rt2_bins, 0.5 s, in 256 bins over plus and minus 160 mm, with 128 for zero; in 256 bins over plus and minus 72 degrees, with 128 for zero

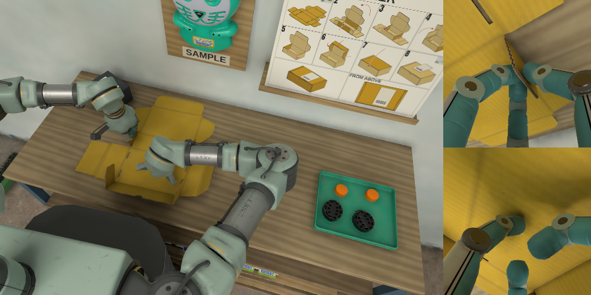R 454 -20 18, 30 26 -92, -95 16 -26, 9, tips 0 1 146, 16 10 108, -16 10 108. L 535 102 56, 18 0 -98, 2 100 0, 1, tips 0 14 146, 4 -1 147, -7 -3 147. Base. Camera 13 -274 884, 54 7 -84, 19 -98 4

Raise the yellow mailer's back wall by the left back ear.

0 128 128 128 128 128 128 229 128 128 128 128 128 128 128 128 128 115 126 130 128 127 128 182 128 115 118 113 137 109 142 137 111 128 128 128
